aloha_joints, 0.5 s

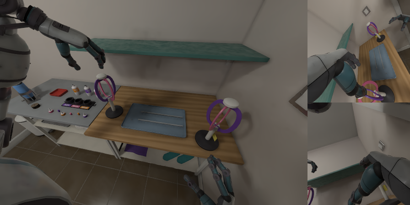R joints -10 20 -11 128 -2 38 54, 403 -78 125, 61 79 8, 39 -39 83, 119, tips 21 -14 152, 30 130 154, 6 130 154. L joints 44 66 32 121 96 -100 -28, 509 482 423, 27 13 -95, -59 80 -6, 80, tips 21 -7 153, 34 -108 155, 9 -108 155. Torso joints 436. Base. Head 24 41. Camera 214 34 598, 69 31 -66, 41 -91 0
[0.774, 1.157, 0.551, 2.116, 1.680, -1.748, -0.481, 0.68, 0.021, -0.007, 0.153, 0.034, -0.108, 0.155, 0.009, -0.108, 0.155, -0.175, 0.352, -0.198, 2.237, -0.028, 0.667, 0.942, 1.00, 0.021, -0.014, 0.152, 0.030, 0.130, 0.154, 0.006, 0.130, 0.154, 0.436, 0.000, 0.000, 0.000, 0.420, 0.719]

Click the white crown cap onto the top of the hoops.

[0.717, 1.178, 0.619, 2.162, 1.705, -1.720, -0.472, 0.68, 0.021, -0.007, 0.153, 0.034, -0.108, 0.155, 0.009, -0.108, 0.155, -0.176, 0.351, -0.197, 2.239, -0.028, 0.666, 0.942, 1.00, 0.021, -0.013, 0.152, 0.030, 0.130, 0.154, 0.006, 0.130, 0.154, 0.435, 0.000, 0.000, 0.000, 0.419, 0.719]
